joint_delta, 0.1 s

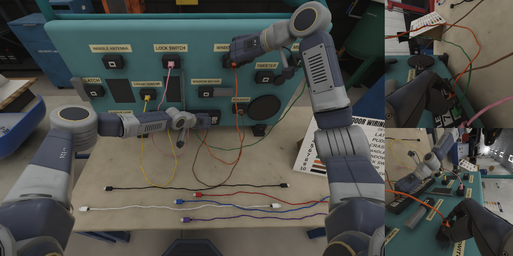R joints 29 79 -37 70 75 -82 -81, 650 -151 450, 71 1 -70, -6 100 -4, 3, tips 18 34 124, 16 59 125, 6 45 63, -10 43 56, -22 42 51. L joints 12 79 -112 60 92 -14 -62, 646 -47 133, 69 0 -73, 8 99 7, 3, tips 19 -35 123, 16 -60 125, 7 -45 63, -10 -43 56, -22 -42 51. Torso joints 591. Base. Head 0 48. Camera 105 -1 711, 67 0 -74, 0 -100 0

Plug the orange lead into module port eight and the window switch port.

R490504499470497511482497t501529487i506470485m500500499r500500500l501499501 L498479533463535484426497t500473488i506531485m500500501r500501500l500500500 B500500500 E501500
